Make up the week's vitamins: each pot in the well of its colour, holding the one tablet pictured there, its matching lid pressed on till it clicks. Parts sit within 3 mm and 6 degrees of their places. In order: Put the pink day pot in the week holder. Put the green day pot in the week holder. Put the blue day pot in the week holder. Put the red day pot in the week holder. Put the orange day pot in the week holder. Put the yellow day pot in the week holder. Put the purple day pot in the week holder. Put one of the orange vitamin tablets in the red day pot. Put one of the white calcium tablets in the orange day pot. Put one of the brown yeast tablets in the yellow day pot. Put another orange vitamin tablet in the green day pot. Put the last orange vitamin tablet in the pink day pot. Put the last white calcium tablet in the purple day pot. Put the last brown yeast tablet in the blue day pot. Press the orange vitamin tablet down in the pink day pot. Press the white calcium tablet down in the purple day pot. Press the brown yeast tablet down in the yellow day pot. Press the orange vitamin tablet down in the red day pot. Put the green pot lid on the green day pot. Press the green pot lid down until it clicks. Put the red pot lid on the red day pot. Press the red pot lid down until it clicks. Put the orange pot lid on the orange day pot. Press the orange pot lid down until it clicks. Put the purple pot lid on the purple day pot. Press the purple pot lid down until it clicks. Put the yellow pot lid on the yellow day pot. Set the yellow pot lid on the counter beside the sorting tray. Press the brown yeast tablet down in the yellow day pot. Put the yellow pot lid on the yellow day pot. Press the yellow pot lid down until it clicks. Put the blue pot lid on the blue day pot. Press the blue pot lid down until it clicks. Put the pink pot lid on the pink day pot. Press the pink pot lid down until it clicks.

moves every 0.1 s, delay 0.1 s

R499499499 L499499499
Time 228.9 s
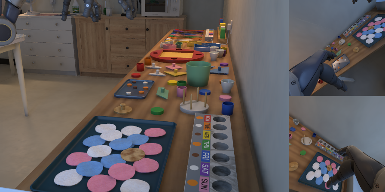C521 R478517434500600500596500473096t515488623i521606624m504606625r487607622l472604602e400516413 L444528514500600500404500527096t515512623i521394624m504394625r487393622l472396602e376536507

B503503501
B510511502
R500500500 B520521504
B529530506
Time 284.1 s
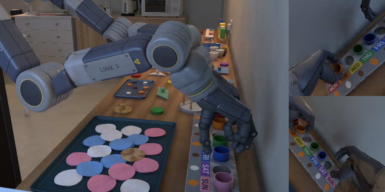C521 R538577379500600500599500513044t515517625i524576625m507576625r490540566l479539560e446552402 L549588431498600501408498539029t516476624i524433625m505432625r490457556l478458551e479541504

R494483502 L499499501t500501500i500499500m500499500
R482480505 L499498502t500502500i500498500m500498500
R468480508 L499495502t500503500i500496500m500496500
R460483509 L498488501t500504500i500496500m500496500
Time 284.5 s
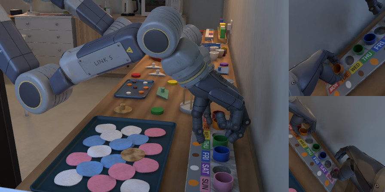C521 R532570380501600500599499513044t515517625i524576625m507576625r490540566l479539560e445553402 L549588431498600501408497539033t515479624i524431625m505430625r490457556l478458551e479541505

R458486509 L498479501t500504500i500493500m500494500r500502504l500502504
R463493509501500501500 L496471502l500501503e507491504
R471499507 L491466502m501497500r500502507l501502505
R484500504 L479469505r500500504l500500503
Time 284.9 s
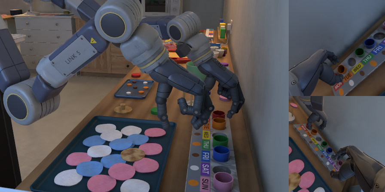C521 R516565384501600500599499513044t515517625i524576625m507576625r490540566l479539560e437560404 L548578432498600501408498539043t515482624i524424625m506424625r490459559l478460554e480539506

L467474508r500500504l500500503
L461479509l500500502
R499500501 L461483509r500500502
L466489508r500500502l501500501
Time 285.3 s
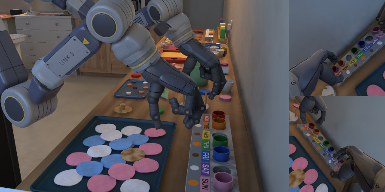C521 R513565384500600500599500513044t515517625i524576625m507576625r490540566l479539560e435562405 L534567435498600501408498538044t515483624i524424625m506423625r490459564l478460558e480542511

L473495506l501500501
L485499504r500501501
L495500502l500501501
hold
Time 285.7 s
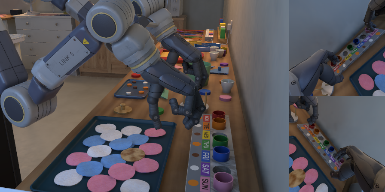C521 R513566384500600500599500513044t515517625i524576625m507576625r490540566l479539560e434562405 L525565437498600501408498538044t515483624i524424625m506423625r490460566l479460559e477546514

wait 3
R499499501
hold
hold
B500502500
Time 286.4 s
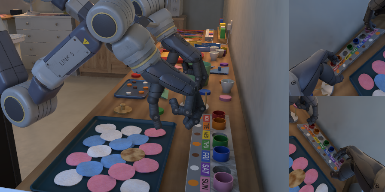C521 R513566385500600500599500513044t515517625i524576625m507576625r490540566l479539560e435562405 L525565437498600501408497539044t515483624i524424625m506423625r490460566l478461560e477546514

R499499501 B500506500
B500512500
B500519500
B500526500
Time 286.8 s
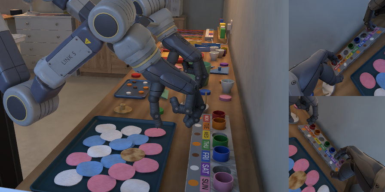C521 R514566388500600501599500513044t515517625i524576625m507576625r490540566l479539560e435562408 L526565440498600501408497539044t515483624i524424625m506423625r490460566l478461560e478546516

B500531501
B500537501
B500542501
B500547500
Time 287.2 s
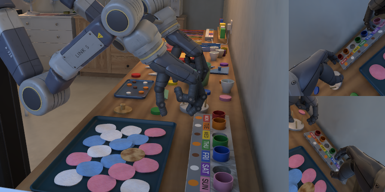C521 R517566401500600500599500513044t515517625i524576625m507576625r490540566l479539560e438562421 L529565453498600501408497538044t515483624i524424625m506423625r490460566l478461560e481546530

B500552500
B500556501
B499560501
B499563501
